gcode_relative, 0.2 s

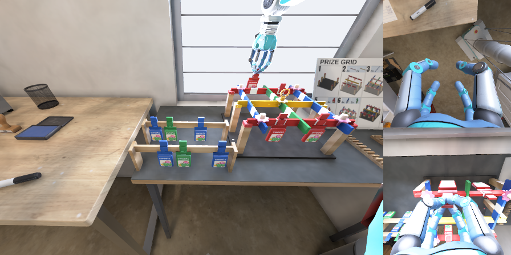R 517 -599 976, 1 0 -100, -98 -19 -1, 6, tips 0 -8 122, 9 0 122, 0 11 122, -11 0 123. L 366 283 1082, 0 0 -100, 6 -100 0, 48, tips 0 31 123, 31 0 123, 0 -31 123, -31 0 123. Base. Head -32 38. Camera 150 -46 1140, 67 -42 -62, -53 -85 0

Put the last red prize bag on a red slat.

T1 G91 G1 X-0.9 Y-0.7 Z-16.7 A0.0 B-0.1 C-0.6 S0.0
T2 G91 G1 X0.0 Y0.0 Z0.0 A0.0 B0.0 C0.0 S48.2
